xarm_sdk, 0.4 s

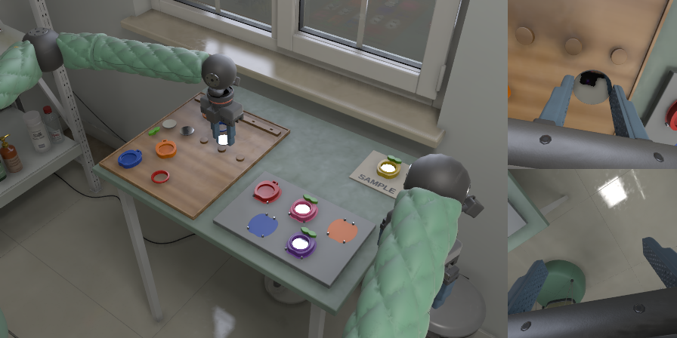R 775 -525 269, 0 0 -100, 0 -100 0, 110. L 835 166 89, -1 0 -100, 30 -95 -1, 42. Camera 274 -820 995, 41 62 -67, 82 -57 -2
right.set_servo_cartesian([775.1, -525.1, 269.4, -179.9, 0.2, 0.0])
right.set_gripper_position(850)
left.set_servo_cartesian([835.0, 166.1, 88.7, -179.7, 0.2, 17.4])
left.set_gripper_position(326)

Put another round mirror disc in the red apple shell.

right.set_servo_cartesian([774.4, -525.0, 268.4, -180.0, 0.2, -0.1])
left.set_servo_cartesian([838.3, 69.6, 88.2, -179.8, 0.0, 17.3])
left.set_gripper_position(300)
